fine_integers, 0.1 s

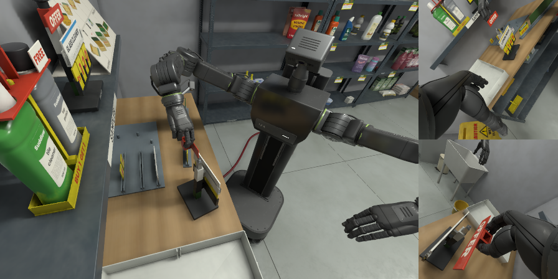R 542 -177 1161, 3 2 -100, 42 91 3, 20, tips 13 24 105, 20 56 105, 5 56 106, -9 35 47, -18 35 43. L 482 341 1147, 1 0 -100, -55 84 0, 81, tips 13 10 103, 18 -89 104, 3 -90 105, -11 -90 102, -24 -88 86. Base. Camera 885 118 1609, -61 -37 -70, -58 81 7
54212,-17679,116069,6747,30393,384,1956,1288,2359,10465,1974,5595,10507,530,5554,10551,-873,3534,4743,-1812,3514,4304,48230,34096,114710,-8917,30061,37,8060,1265,1035,10330,1774,-8905,10425,335,-8955,10524,-1054,-9011,10210,-2365,-8793,8571,0,0,0

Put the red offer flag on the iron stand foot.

53599,-13881,114516,6605,30405,104,489,1360,3583,10072,1900,5116,10394,542,4806,10253,-891,3551,4727,-1776,3516,4292,48207,34085,114738,-8915,30062,19,8060,1265,1035,10330,1774,-8905,10425,335,-8955,10524,-1055,-9011,10210,-2365,-8793,8571,10,1,0
